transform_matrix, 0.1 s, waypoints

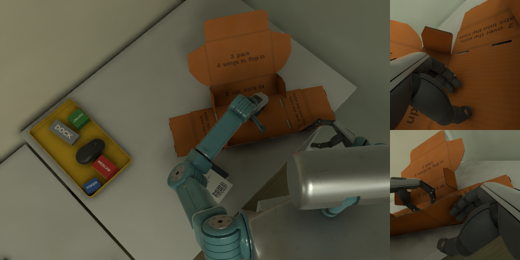R 423 -163 797, 9 93 -35, 100 -9 0, 46, tips 15 16 124, 21 76 125, 4 77 125. L 554 1 777, 1 0 -100, -70 71 -1, 37, tips 15 -21 124, 21 -73 125, 4 -73 125. Base. Camera -79 329 2180, 40 -7 -92, -18 -98 -1
right matrix: 0.030 0.996 0.085 0.423 0.349 -0.090 0.933 -0.163 0.936 0.002 -0.351 0.797; gripper: 0.046; thumb: 0.015 0.016 0.124; index: 0.021 0.076 0.125; middle: 0.004 0.077 0.125
left matrix: -0.713 -0.701 0.008 0.554 -0.701 0.713 0.000 0.001 -0.006 -0.005 -1.000 0.777; gripper: 0.037; thumb: 0.015 -0.021 0.124; index: 0.021 -0.073 0.125; middle: 0.004 -0.073 0.125
base: 0.000 0.000 0.000

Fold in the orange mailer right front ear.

right matrix: 0.008 1.000 0.016 0.462 0.380 -0.017 0.925 -0.146 0.925 -0.001 -0.380 0.798; thumb: 0.015 0.017 0.125; index: 0.021 0.079 0.125
left matrix: -0.712 -0.702 0.005 0.553 -0.702 0.712 0.002 0.003 -0.005 -0.002 -1.000 0.768; gripper: 0.036; thumb: 0.015 -0.022 0.124; index: 0.021 -0.074 0.125
